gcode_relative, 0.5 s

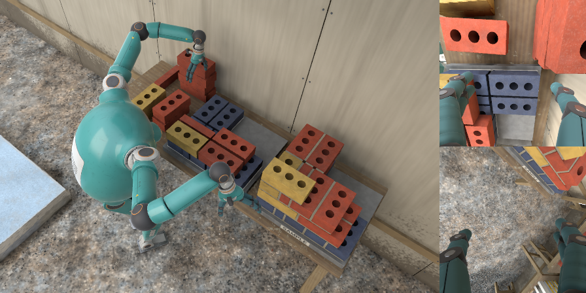R 308 -596 466, 26 -26 -93, 85 -39 35, 126, tips 0 -75 146, 12 74 147, -12 74 147. L 521 316 303, -6 -3 -100, 91 41 -7, 121, tips 0 70 146, 12 -69 147, -12 -69 147. Base. Camera -60 -1108 1704, 28 53 -80, 91 -42 4

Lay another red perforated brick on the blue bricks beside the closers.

T2 G91 G1 X36.8 Y110.5 Z0.5 A0.1 B-0.2 C2.9 S121.1
